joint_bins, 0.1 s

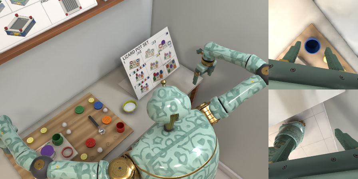R joints 40 130 -26 124 152 -94 39, 305 -458 185, -1 1 -100, 0 -100 -1, 110. L joints 100 55 -82 46 112 -105 67, 595 584 78, 13 13 -98, 69 -72 0, 65. Torso joints 260. Base. Camera -231 405 1199, 52 -37 -77, -58 -81 0

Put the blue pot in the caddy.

128 128 128 128 128 128 128 255 124 128 128 128 126 133 126 150 128 128 128 128
